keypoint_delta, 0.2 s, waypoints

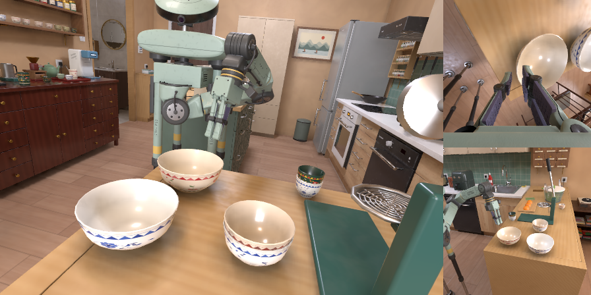R 5 189 652, -17 95 -27, -52 -32 -80, 20. Camera 1198, 3 34 94, 100 -10 0

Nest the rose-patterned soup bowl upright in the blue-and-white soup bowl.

R495511497
